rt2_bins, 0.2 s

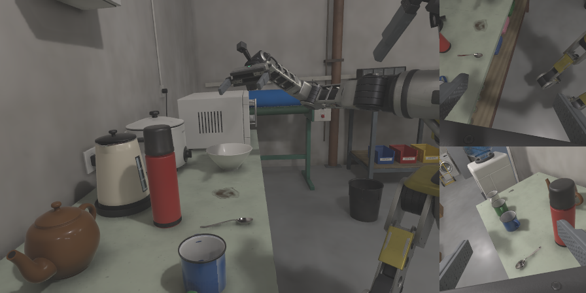R 354 -460 340, 85 40 -34, 40 -91 -10, 110. L 438 9 387, -29 -62 -73, -74 63 -23, 110. Camera 931 154 384, -60 -76 -25, -77 63 -6

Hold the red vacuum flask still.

0 154 123 96 128 119 127 0 130 116 119 144 99 89 0
